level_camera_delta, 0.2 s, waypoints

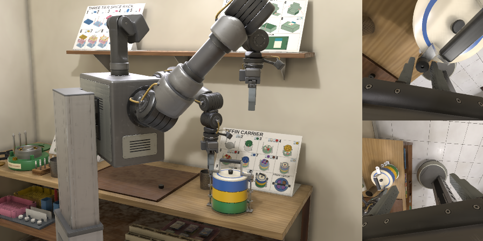R 236 200 1327, 0 100 0, -20 0 -98, 110. L 129 531 1700, 0 100 0, 8 0 -100, 33. Camera 715, 0 19 98, 100 0 0

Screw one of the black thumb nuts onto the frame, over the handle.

R500500500 L500500500500488500500
